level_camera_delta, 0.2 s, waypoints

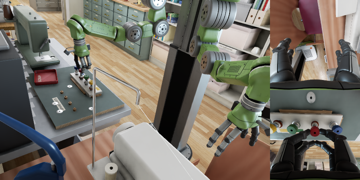R -232 517 1029, 11 99 9, -64 0 77, 19, tips 18 -18 146, 18 18 146, -18 5 142, -18 -6 142. L 366 444 458, 0 100 0, -93 0 -38, 126, tips 18 74 147, 18 -74 147, -18 -74 147, -18 74 147. Base. Camera 625, 6 52 85, 99 -12 0

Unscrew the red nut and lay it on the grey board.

R500501500500493501485t500516493i501478490m500491495r500509496 L500500500 B500500500
